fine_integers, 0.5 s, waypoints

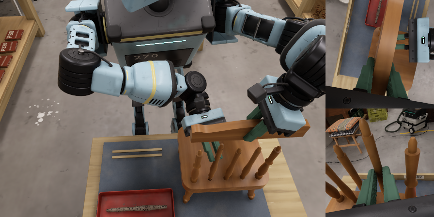R 586 84 306, 92 14 -36, 15 -99 0, 12. L 602 135 444, -3 -34 -94, -100 9 0, 20. Base. Camera 872 -94 921, -60 8 -79, 15 99 -1
58559,8445,30593,-25118,-1959,-17317,1170,60179,13484,44355,19250,-21169,3431,1979,0,0,0

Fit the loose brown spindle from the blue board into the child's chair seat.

58567,8463,29430,-25080,-2068,-17287,3,60170,13489,44396,19239,-21171,3434,29,-1,-23,-1
